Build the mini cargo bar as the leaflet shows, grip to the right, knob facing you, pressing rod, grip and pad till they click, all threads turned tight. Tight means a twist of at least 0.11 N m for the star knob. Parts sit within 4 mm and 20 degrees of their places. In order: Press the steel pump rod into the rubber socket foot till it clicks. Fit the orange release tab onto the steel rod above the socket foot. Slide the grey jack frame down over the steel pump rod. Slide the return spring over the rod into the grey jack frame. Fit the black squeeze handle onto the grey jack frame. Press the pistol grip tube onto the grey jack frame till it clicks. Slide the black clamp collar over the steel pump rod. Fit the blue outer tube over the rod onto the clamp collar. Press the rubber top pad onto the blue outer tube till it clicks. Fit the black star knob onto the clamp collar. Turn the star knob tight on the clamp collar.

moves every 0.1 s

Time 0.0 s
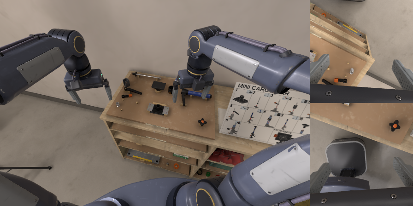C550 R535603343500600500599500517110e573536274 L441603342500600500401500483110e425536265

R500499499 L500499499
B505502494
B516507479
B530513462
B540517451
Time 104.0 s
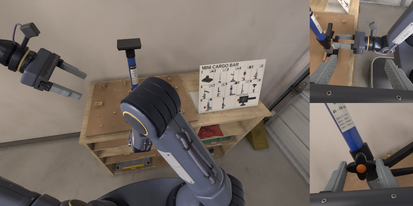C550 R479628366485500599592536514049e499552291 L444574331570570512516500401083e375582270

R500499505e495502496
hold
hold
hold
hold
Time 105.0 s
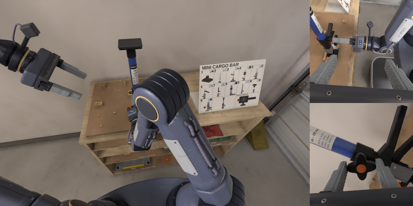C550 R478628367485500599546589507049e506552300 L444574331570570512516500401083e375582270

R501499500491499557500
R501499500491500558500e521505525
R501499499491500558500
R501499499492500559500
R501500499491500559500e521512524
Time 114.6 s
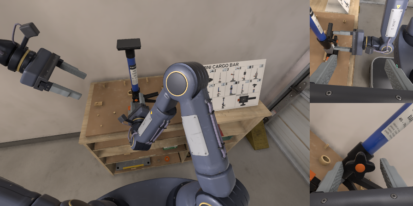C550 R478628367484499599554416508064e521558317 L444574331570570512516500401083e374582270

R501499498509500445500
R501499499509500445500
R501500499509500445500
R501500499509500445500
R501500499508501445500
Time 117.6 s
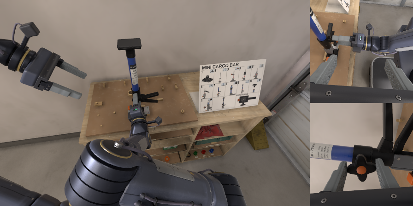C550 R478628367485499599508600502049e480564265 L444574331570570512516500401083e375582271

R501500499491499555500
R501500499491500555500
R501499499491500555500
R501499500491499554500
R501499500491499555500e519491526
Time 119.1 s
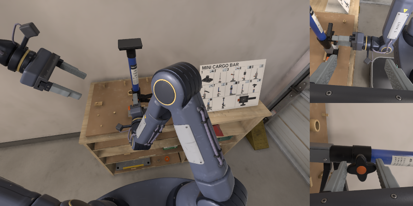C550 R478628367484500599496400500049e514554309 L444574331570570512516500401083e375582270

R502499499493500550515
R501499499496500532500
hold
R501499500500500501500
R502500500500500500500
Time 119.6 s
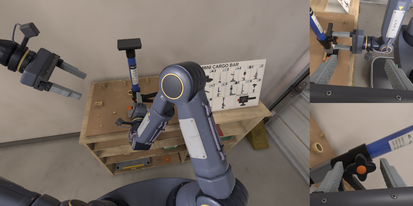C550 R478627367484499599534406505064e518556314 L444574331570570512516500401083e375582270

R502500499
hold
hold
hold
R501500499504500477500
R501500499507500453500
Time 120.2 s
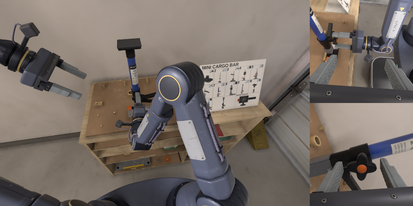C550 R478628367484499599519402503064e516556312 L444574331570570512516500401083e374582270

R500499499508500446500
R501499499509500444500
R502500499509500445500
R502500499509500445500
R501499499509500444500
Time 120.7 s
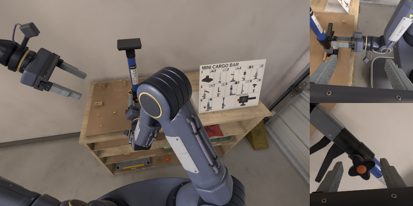C550 R478628367484500599418444487064e506552300 L444574331570570512516500401083e375582270

R501499499509500444500
R501499499509501445500
R502499499509501446500
R502499499509500445500e478506472
R502499499509500444500
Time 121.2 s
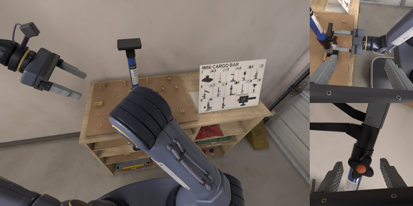C550 R478628367485500599412545486064e495553286 L444574331570570512516500401083e375582270

R501499499509500445500
R501499499509500444500
R501499499509500444500
R502499499509501445500
R502499499509501445500e478520468
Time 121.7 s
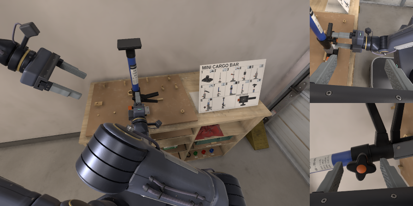C550 R478628367485500599486599498064e483560271 L444574331570570512516500401083e375582271

R501499499509500444500
R501499499508500446500
R501499499509500445500
R501499499509500445500e481536468
R501499499508501449460
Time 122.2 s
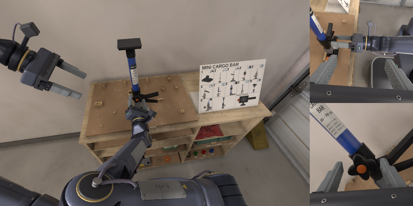C550 R478628368484500599585551514064e473575254 L444574331570570511516500401083e375582271

R501499499505501468460
R501499499502500490460
hold
R502500499500500500460
R501500499500500500490
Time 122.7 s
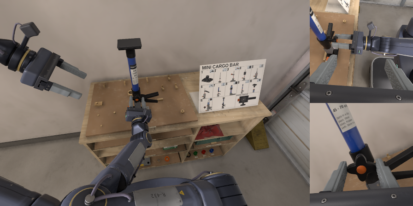C550 R478627367484499599593534515049e470581249 L444574331570570512516500401083e375582271

R501500499499500504490
R501500499496500524490
R502500500493500544500
R502500500491500553500
R501500500490499555500
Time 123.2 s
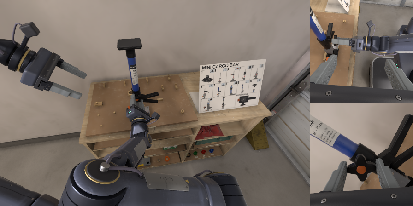C550 R478627368485499599560579510049e475570258 L444574331570570512516500401083e375582271

R501500499491499554500
R501500499491500554500
R501500500491500554500e519480529
R501500500491499555500
R501500499491499555500
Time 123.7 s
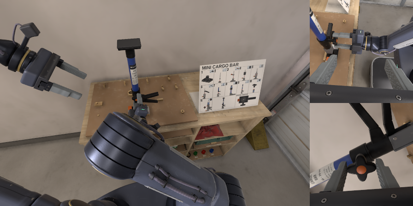C550 R478628368485500599452587493049e486558275 L444574331570570512516500401083e375582270

R501499499491500554500
R501499500491500554500
R501499500492500555500
R501499499492500555500
R500499499492500555500
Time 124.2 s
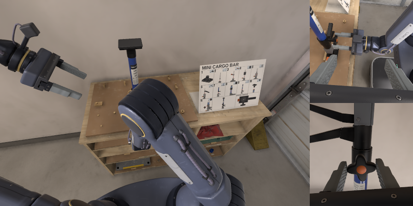C550 R478628367485501599402511485049e498553291 L444574331570570512516500401083e375582270

R501499500492500554500
R501499500492500555500
R501498500492500556500
R501499499492500555500
R501499499492500554500
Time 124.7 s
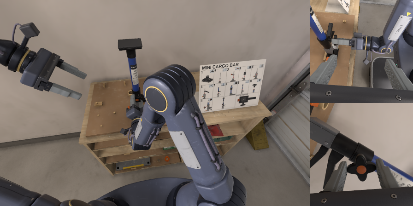C550 R478628367484500599450414492049e509553304 L444574331570570512516500401083e375582270

R501499499492500551500
R501499500495500532500
R502499500499500512500
R501499499500500502500
hold
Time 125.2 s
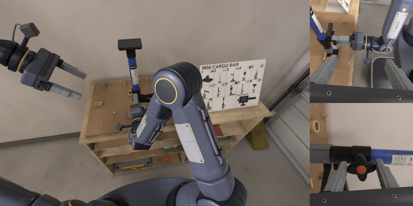C550 R478628367484500599488401498049e514554310 L444574331570570512516500401083e375582270

hold
R502499500498500516500e502502504
R502499500495500531500
R502499499494501537500
R501500499495501535500
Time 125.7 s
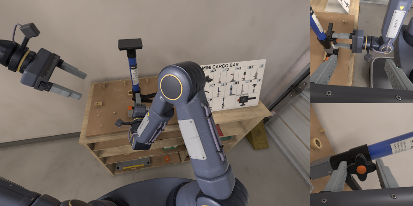C550 R478628367484500599531405505049e518556313 L444575331570570512516500401083e375582270

R501500500497500522500
hold
hold
R501500499499500501500
R501500499499500501518
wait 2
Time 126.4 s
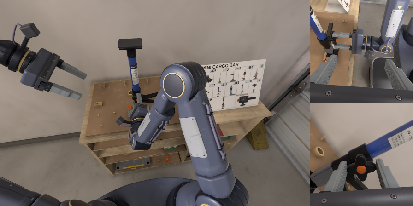C550 R478628368484499599542410506049e519557315 L444575331570570512516500401083e375582270

hold
hold
hold
hold
hold
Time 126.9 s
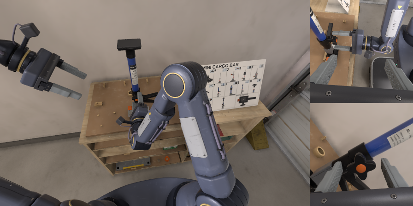C550 R478628368484500599543410507067e519557315 L444575331570570512516500401083e375582270

hold
hold
R502500497
R503500486
R505499475
R506499469
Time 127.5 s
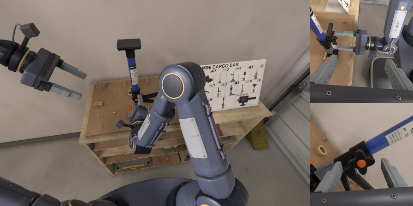C550 R479628362484500599543410507067e518556314 L444575331570570512516500401083e375582270

R506499468
R505499472e486498488
R505499478e485496485
R503500488e490498490
R502500496
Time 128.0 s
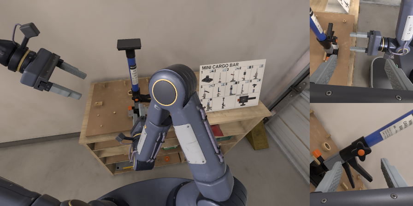C550 R481628349484500599543410507067e512555309 L444574331570570512516500401083e375582270

hold
hold
R501499499
hold
hold
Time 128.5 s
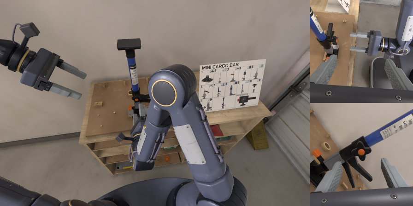C550 R481628349484500599543410507067e512555308 L444574331570570512516500401083e375582270

hold
hold
hold
hold
hold
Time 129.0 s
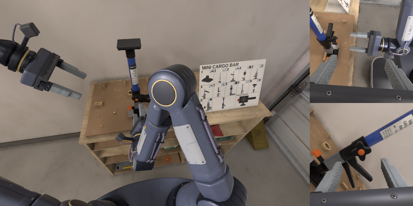C550 R481628349484500599543410507067e512555308 L444574331570570512516500401083e375582270

done
